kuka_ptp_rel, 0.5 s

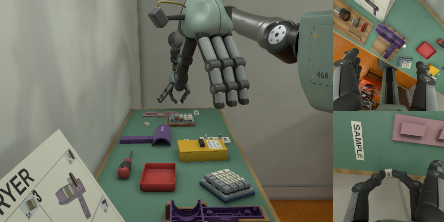R joints 28 110 -76 53 -60 41 67, 106 -864 51, 1 0 -100, 94 -34 1, 13, tips 0 -16 145, 23 96 135, 0 15 147, -23 96 135. L joints 136 -2 -134 62 -77 60 -128, 607 65 303, 0 0 -100, 0 -100 0, 126, tips 0 76 145, 23 -74 147, 0 -74 147, -23 -74 147. Torso joints 632. Base. Camera 921 519 407, -46 -85 -25, -88 48 -2

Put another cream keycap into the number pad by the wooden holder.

R: PTP_REL {A1 1.64, A2 13.50, A3 7.40, A4 30.99, A5 2.17, A6 -8.97, A7 -14.88}
R: GRIP(9.8)
L: PTP_REL {A1 -0.03, A2 -0.24, A3 -0.14, A4 -0.22, A5 -0.02, A6 0.17, A7 -0.05}
